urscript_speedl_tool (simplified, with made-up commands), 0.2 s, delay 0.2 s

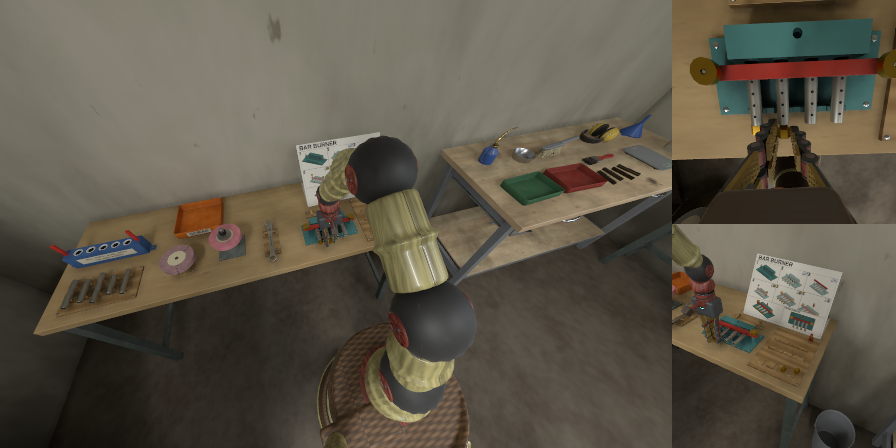R -25 806 555, -1 100 0, 96 0 29, 19. Camera 841, 0 78 62, 100 0 0

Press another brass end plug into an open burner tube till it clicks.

speedl(in_tool([0.022, -0.001, 0.000, 0.00, 0.00, 0.00]), a=5)
rq_move(255)
